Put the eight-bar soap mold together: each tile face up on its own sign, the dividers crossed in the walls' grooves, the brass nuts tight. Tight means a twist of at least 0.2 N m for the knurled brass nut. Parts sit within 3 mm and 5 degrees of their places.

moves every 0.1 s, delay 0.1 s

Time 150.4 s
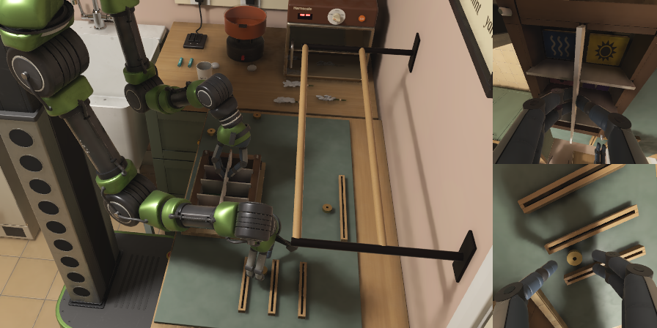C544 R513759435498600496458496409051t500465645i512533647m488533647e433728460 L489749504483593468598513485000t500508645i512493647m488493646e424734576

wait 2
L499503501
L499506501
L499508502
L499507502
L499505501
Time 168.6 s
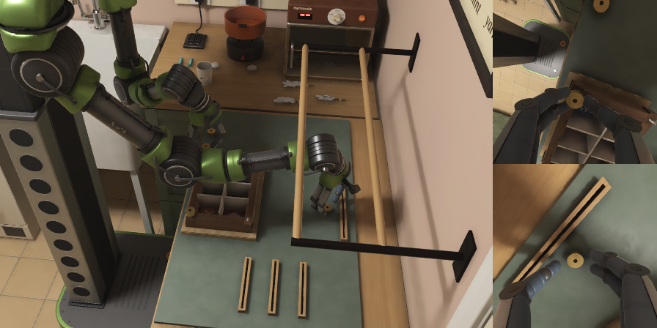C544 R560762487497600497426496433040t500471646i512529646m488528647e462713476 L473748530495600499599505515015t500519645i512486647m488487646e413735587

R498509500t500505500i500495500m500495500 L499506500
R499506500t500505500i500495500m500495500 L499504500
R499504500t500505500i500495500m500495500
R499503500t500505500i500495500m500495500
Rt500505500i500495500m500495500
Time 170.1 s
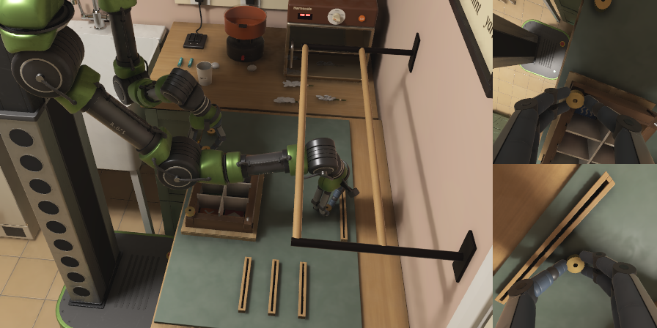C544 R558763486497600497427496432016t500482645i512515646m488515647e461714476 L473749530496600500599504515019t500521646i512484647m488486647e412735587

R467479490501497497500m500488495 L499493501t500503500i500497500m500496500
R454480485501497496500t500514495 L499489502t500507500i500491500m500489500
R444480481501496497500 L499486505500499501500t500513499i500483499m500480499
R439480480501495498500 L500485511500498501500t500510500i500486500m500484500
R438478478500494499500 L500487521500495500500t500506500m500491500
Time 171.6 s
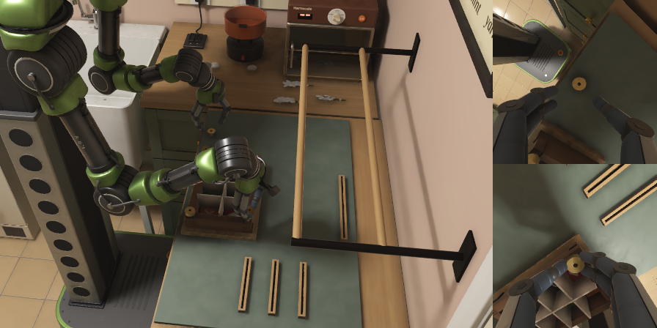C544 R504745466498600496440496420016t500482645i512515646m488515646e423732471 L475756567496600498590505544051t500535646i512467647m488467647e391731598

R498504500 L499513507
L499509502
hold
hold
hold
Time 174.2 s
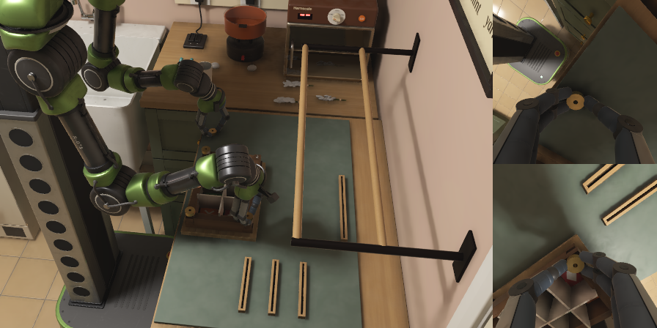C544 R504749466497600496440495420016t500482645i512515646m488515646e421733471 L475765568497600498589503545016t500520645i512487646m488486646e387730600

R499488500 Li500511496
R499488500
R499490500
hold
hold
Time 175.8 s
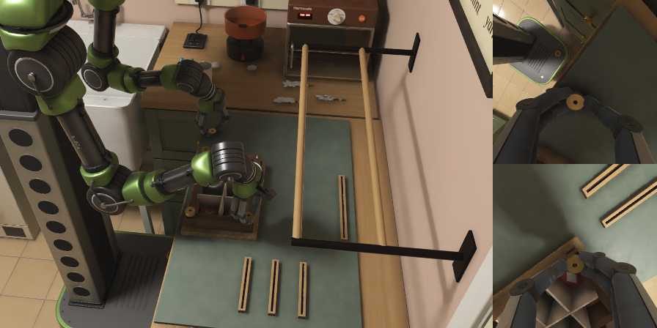C544 R504749466502600492440495420016t500481646i512514646m488514646e418733472 L475765568497600498589504545016t500520645i512487646m488486646e387730599

Rt500507498i500494498m500494498 L498497499t500485495i500512495
Rt500500499i500499500m500499500 L500491497
R499497500t500499500i500502500m500501500 L506481490500499500500
R499494500t500497500i500503500m500502500 L514473483500497500500
R500490500t500497500i500504500m500503500 L523469473500496500500
R499486502t500493500i500507500m500508500 L530469464500495500500
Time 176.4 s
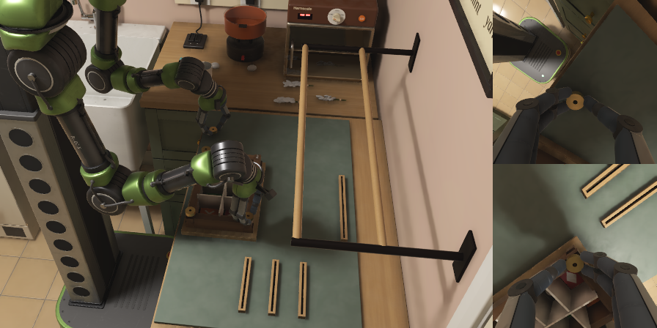C544 R504748466502600492440495420022t500478646i512517646m488517646e419733472 L478759565497600498589504546016t500520645i512487646m488486646e395732596

R497480506502501500500t500495499 L535471458500494500500
R495476510504501501500t500497499i500505500m500506500 L538473454500494500500
R493478513506501501500 L539475453499494500500
R493483514506501502500t500501500 L540477452499494500500
R494490511505500501500 L540480452499493500500
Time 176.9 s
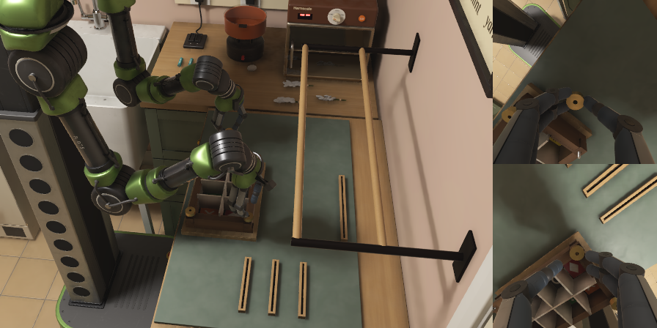C544 R503741469501600497439498421034t500473645i512524646m488525646e422732472 L493748547497600498585504553016t500520645i512487646m488486646e421734580

R496495506503500501500 L539484453500493500500
L536490457500494500500
L530496464500495500500
L522502473500496500500
L515506482499497499500
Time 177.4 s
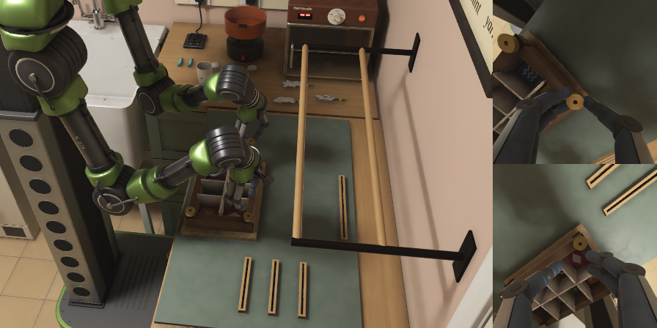C544 R502739471500600500439500421034t500474645i512525646m488525646e422732472 L508743529496600498580505560016t500520645i512487646m488486646e438729566

L508508491
L503508497i500513494
L500506500
hold
hold
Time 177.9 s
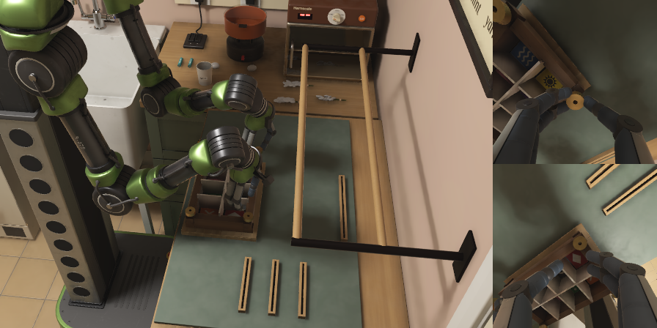C544 R502739471500600500439500421034t500474645i512525646m488525646e422732472 L511746526497600497578504562016t500520645i512487646m488486646e439729565

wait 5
L499499501
hold
hold
L498500501500500501500
L498502501
L498505501
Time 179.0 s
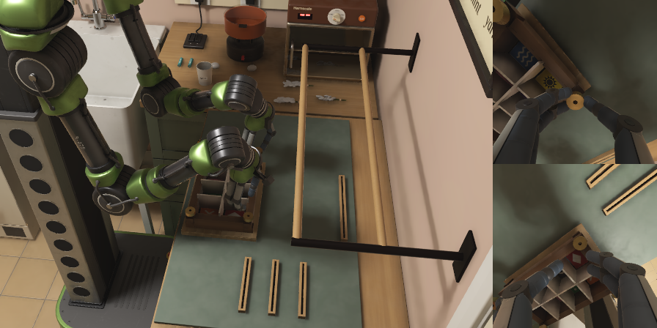C544 R502739471500600500439500421034t500474645i512525646m488525646e422732472 L511747526496600497578505562016t500520645i512487646m488486646e439729565

L498508501
L498508501
L499506500
hold
hold
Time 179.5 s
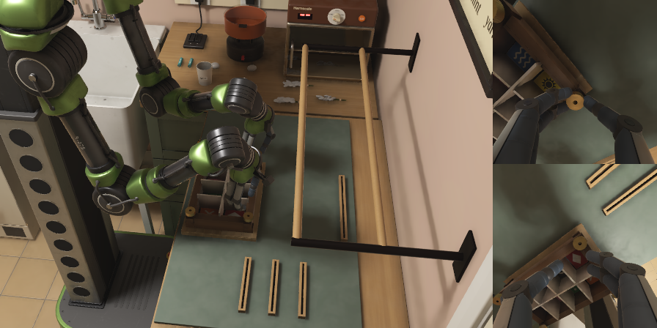C544 R502739471500600500439500421034t500474645i512525646m488525646e422732472 L511750526496600497578505562016t500519645i512488646m488486646e438729566

L499500501
hold
Lt500486496i500513494m500511496
hold
R501500501500498499500t500502500i500499500m500499500 Lt500493498i500507497m500505498
R502500502500495497500t500506498i500496499m500496499 Lt500500499i500500501m500500501
R506501502499489494500t500501500i500499500m500499500 L499499501t500501499i500499500m500498500
R509503503498482490500t500499500 L499497501t500502500i500498500m500497500
R513505503496475486500t500497501 L499493501499499500500t500503500i500497499m500496499
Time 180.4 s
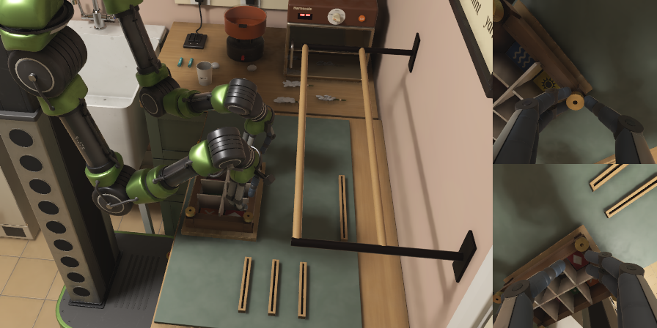C544 R504739471504600500445502416029t500477645i512523646m488523646e422732472 L511750526496600497578505562019t500521645i512486646m488484647e438729566

R516506504495469483500 L500487501t500506500i500490500m500492500
R518507504493466482500 L500486500499499499500
R519508504491465481500 Lt500502500
R519508504489464481500
R519509504487465481500i500501500
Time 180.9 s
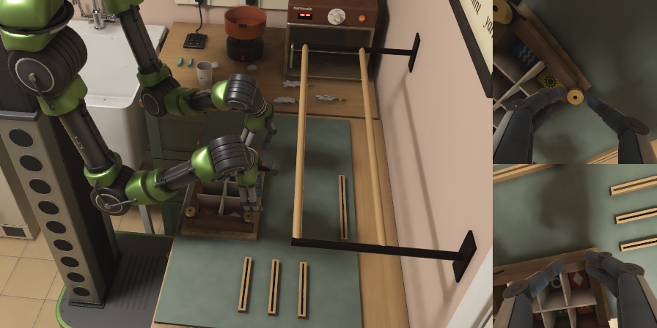C544 R511742472528596498487501401031t500475645i512523646m488523646e421733472 L511746526497600496578505563033t500527645i512476646m488476647e439729565

R519509504484465481500 L499499501i500499500m500499500
R518510503482466481500
R517509503481467482500 L501496500499497499500
R517509502479468483500 L504491499497492496500
R517508502477468484500 L508489496495486493500
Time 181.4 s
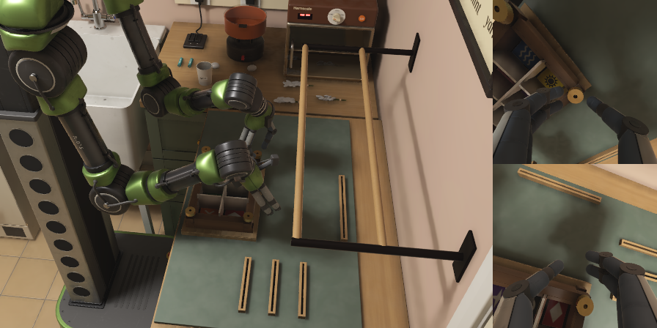C544 R520746473553584496532476409032t500475645i512524646m488523646e419733473 L511745526497600495577505564034t500526645i512475646m488475647e439728565

R516507502475468485500 L512491494492480489500
R515506501474469487500 L515497492488474487500
R515504501473470489500 L518503490485469486500
R514503500472470492500 L519507489482467487500
R512502500470470494500 L520510489480466488500
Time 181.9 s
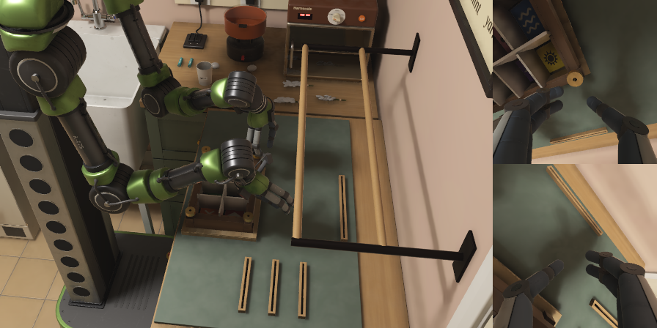C544 R527749473570571496558440445032t500475645i512524646m488523646e420733474 L518743522517597483553506585034t500526645i512475646m488475647e439728565

R509501500469471496500 L520510489478466490500
R507500500469471498500 L519510489477466491500
R505499499469471500500 L518509489476466493500
R503498499469471501500 L517508488475466496500
R500497498469472503500 L517507488474467498500
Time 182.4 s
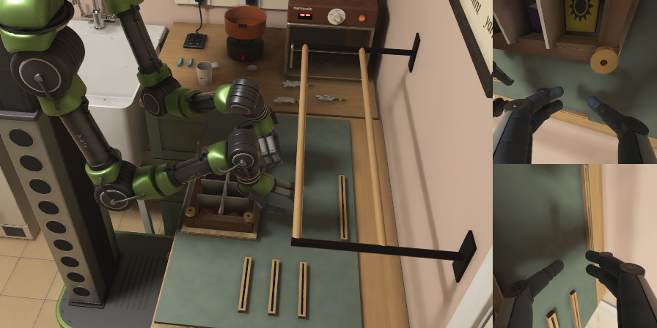C544 R531749473575567497567425502032t500475645i512524646m488523646e422732476 L526747517541586468510530595034t500526645i512475646m488475647e439729566

R497497498470472506500 L516505488473467501500
R494496498471471508500 L515503488473468503500
R491496498472471510500 L513502489473468506500
R489495497472470512500 L511500489473469508500
R487494497473470513500 L508499491473469510500
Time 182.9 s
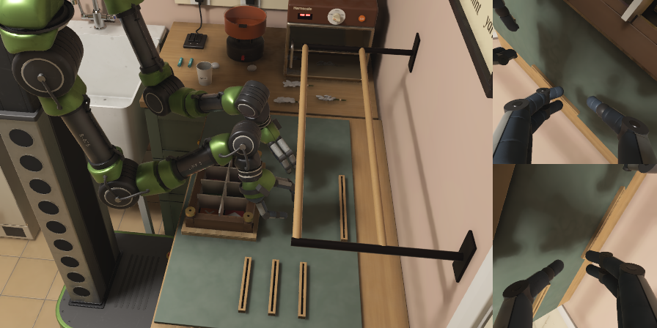C544 R530748472569572499560444557032t500475645i512524646m488523646e423732478 L533749511555574461468562572034t500526645i512475646m488475647e442728566

R488494497479475511500 L505498493478474509500
R492496499487484507500 L502499497486484507500
hold
R498499500
hold
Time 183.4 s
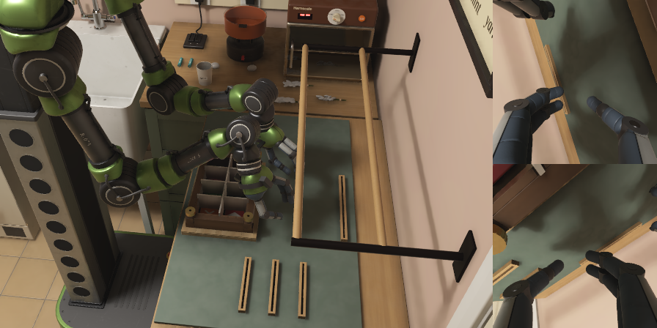C544 R526747471560580499546467582032t500475645i512524646m488523646e423732478 L535749509559570460446571544034t500526645i512475646m488475647e443728567

hold
R495497500493490505500 L498499500492490505500
R490495499486479510500 L497500500485481510500
R486493498481470513500 L495500502479473515500
R485492497481467515500 L493499504478471518500
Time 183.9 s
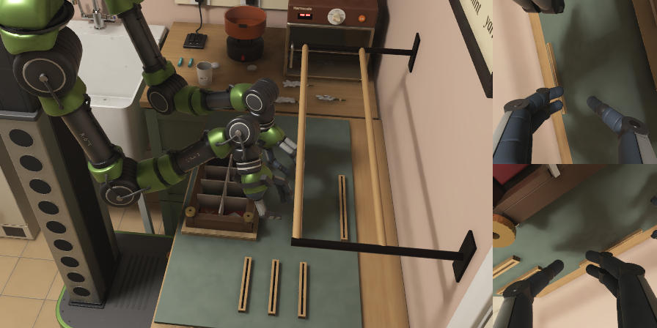C544 R525746471555584499536477590032t500475645i512524646m488523646e422732479 L535749509560570460436571530034t500526645i512475646m488475647e444728568

R484492496482466515500 L491498505479470520500
R485492496483465515500 L490496506481470522500
R484493496484464515500 L489495507482469523500
R485493497486463515500 L489494508484469523500
R484494497488462514500 L488494508485468523500
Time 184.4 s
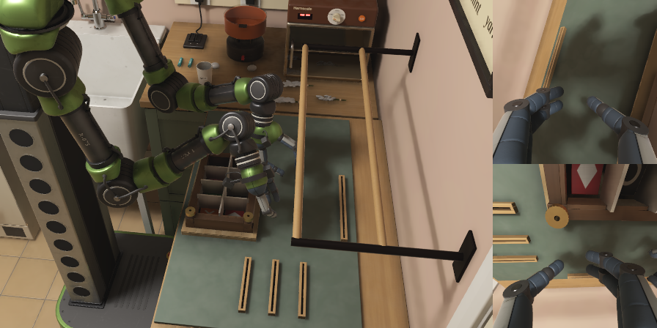C544 R518744469536593500489504599032t500475645i512524646m488523646e420733478 L532748511555576465416550479034t500526645i512475646m488475647e444728571

R484494496489462514500 L489493509487468523500
R484496496491461514500 L488492509488467523500
R484497496492461514500 L488492509489466523500
R483499496494460514500 L488492509490465522500
R483500496495461513500 L488492509491465521500
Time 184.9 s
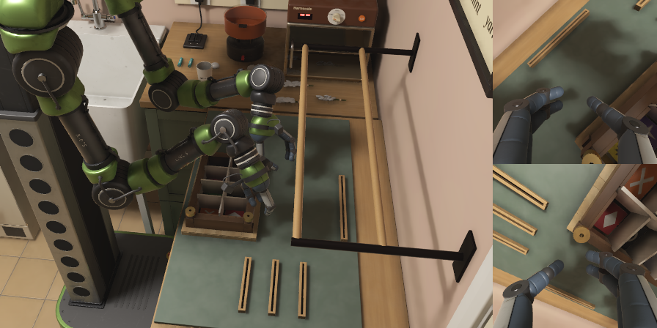C544 R511742468515599501438509578032t500475645i512524646m488523646e418733477 L527746515543587474427516434034t500526645i512475646m488475647e443729573

R484502496497463512500 L487492509493464520500
R486503496498467511500 L488492509494464520500
R488503497500474509500 L488492509495463519500
R492503498500481506500 L488493509496462518500
R495502499 L487494509497461517500
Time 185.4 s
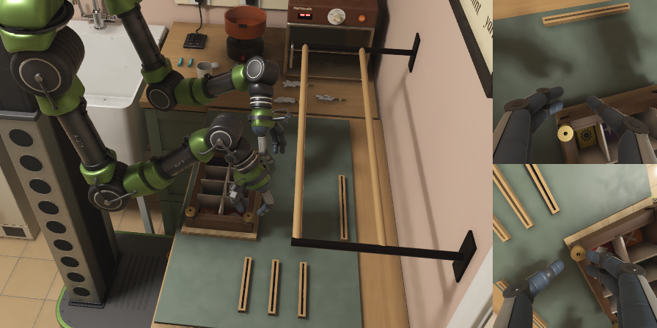C544 R505743466498600501409498541032t500475645i512524646m488523646e417733475 L522743518528595484468493406034t500526645i512475646m488475647e441730574

R497501500500495502500 L486495509499461516500
L486497509500461515500
L486498508501461514500
R499499500 L486500508502460513500
L486502508503460512500
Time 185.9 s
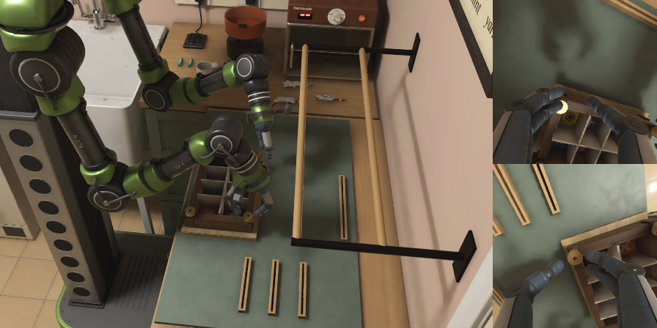C544 R505744466496600501406496534032t500475645i512524646m488523646e417733475 L517742522512599494525491404034t500526645i512475646m488475647e437731574

L487503507504463511500
L488504507504467509500
L490504505504474507500
L493503504503481504500
L496501502502489502500
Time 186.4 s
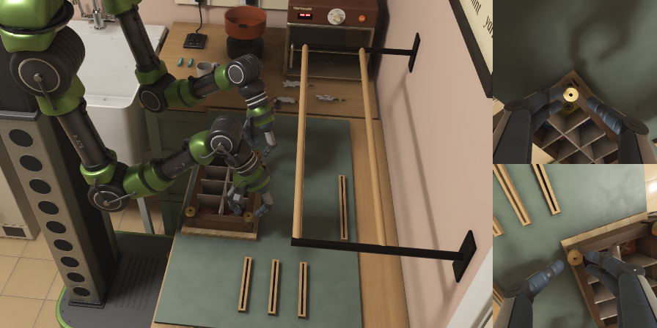C544 R505744466496600501406496534032t500475645i512524646m488523646e417733475 L512744525499600502567502426034t500526645i512475646m488475647e435731573

hold
L498500501
hold
hold
hold
hold
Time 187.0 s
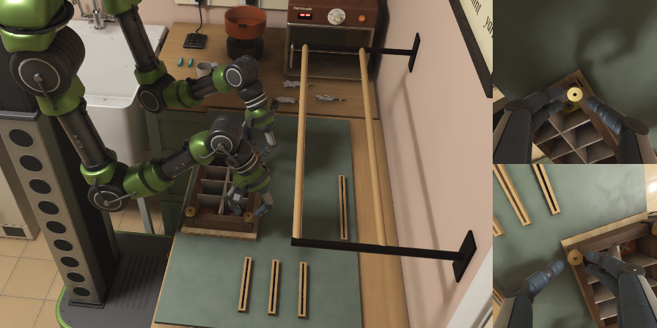C544 R505744466496600501406496534032t500475645i512524646m488523646e417733475 L511744525498600503572504431034t500526645i512475646m488475647e435731573

hold
R499500501e497496500 Le499495501
Re495492500 Le498492502
Re493489500 L499500501e496489503
Re492487500 Le495488503
Re491485500 Le494485504
Re491482500 Le494483504
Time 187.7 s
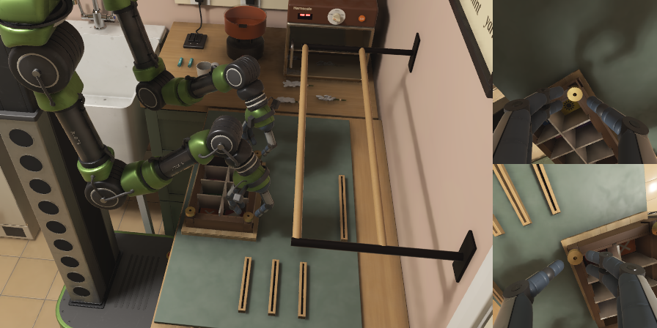C544 R505744466496600501406496534032t500475645i512524646m488523646e415729475 L511744525498600503572504431034t500526645i512475646m488475647e433727574

Re490480500 Le493481504
R499500500e489478500 Le493479504
Re489476500 Le492477505
R499500500e489475500 Le492475505
Re490474500 Le493474504
